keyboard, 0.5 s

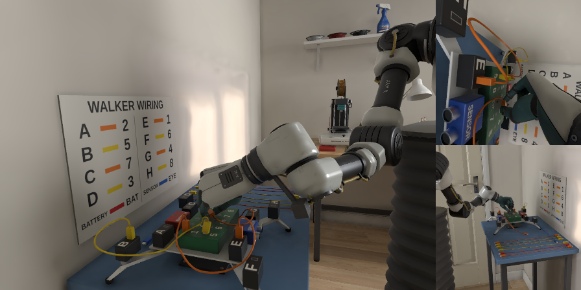R -24 227 516, -28 70 66, -92 0 -40, 2, tips 16 34 125, 17 57 126, 6 45 63, -10 43 56, -22 42 51. Base. Camera 324, -1 16 99, 100 4 0

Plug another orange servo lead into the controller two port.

> d5 r20 w43 k1 e3 l1 x2
